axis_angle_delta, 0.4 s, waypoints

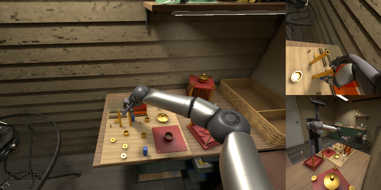R 612 56 113, 0 0 -100, 83 56 0, 27, tips 13 20 105, 20 59 106, 5 59 105, -8 34 55. Base. Camera 138 -3 594, 79 -2 -61, -2 -100 0

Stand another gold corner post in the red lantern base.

position: -0.1 0.0 -1.4; rotation: -0.36 -0.89 0.30 0.2; gripper: 1.1; thumb: 0.0 0.8 0.0; index: 0.0 -1.1 -0.1; middle: 0.0 -0.8 0.0; ring: 0.0 0.0 0.0
base: 0.0 0.0 0.0
